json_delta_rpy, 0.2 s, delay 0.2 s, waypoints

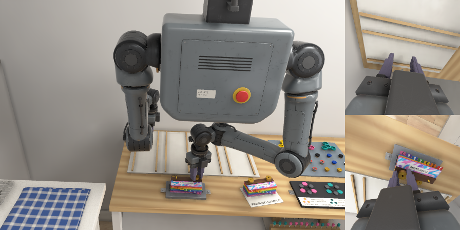R 152 5 838, 0 0 -100, -48 88 0, 24. L 442 219 849, 0 0 -100, -100 0 0, 47. Base. Camera -809 143 1692, 86 -2 -51, 0 -100 5

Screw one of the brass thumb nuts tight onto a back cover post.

{"right": {"position": {"x": 0.1, "y": -0.4, "z": -0.7}, "rotation": {"roll": 0.0, "pitch": 0.0, "yaw": -52.7}, "grip": 0.15}, "left": {"position": {"x": 0.0, "y": 0.0, "z": 0.1}}, "base": {"forward": 0.0, "left": -0.5, "turn_left": 0.0}}
